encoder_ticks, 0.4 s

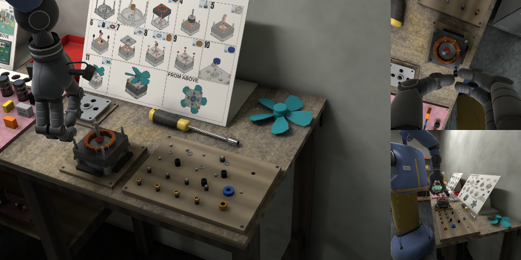R joints 120 20 -113 128 -64 15 -57, 554 -1 86, 0 -1 -100, -31 -95 1, 1, tips 0 -14 159, 15 12 161, -15 8 159. Torso joints 575. Camera 787 -917 766, 2 79 -62, 99 -9 -7
3408,2272,759,3499,1322,2214,1405,1,0,-14,159,15,12,161,-15,8,159,575

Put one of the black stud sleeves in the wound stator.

3398,2270,754,3499,1324,2202,1404,0,0,-11,157,15,7,158,-15,8,159,575
